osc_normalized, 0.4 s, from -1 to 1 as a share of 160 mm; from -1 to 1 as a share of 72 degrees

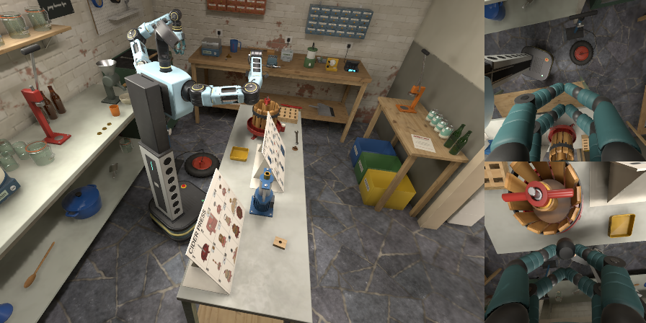R 481 -291 324, -1 0 -100, -90 -43 1, 20, tips 19 -17 129, 19 19 131, -19 5 125, -19 -5 125. L 363 261 458, 0 0 -100, 94 34 0, 0, tips 19 5 130, 19 -8 130, -19 -6 131, -19 7 131. Base. Camera -740 -1152 1022, 61 45 -66, 63 -77 6

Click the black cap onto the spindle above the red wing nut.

[0.362, -0.231, -0.080, 0.000, 0.000, 0.000, 0.89, 0.000, 0.000, 0.000, 0.000, 0.000, 0.000, 0.000, 0.000, 0.000, 0.000, 0.000, 0.000, 0.004, -0.001, -0.001, 0.000, 0.000, 0.000, 1.00, 0.000, 0.000, 0.000, 0.000, 0.000, 0.000, 0.000, 0.000, 0.000, 0.000, 0.000, 0.000, 0.000, 0.000, 0.000]
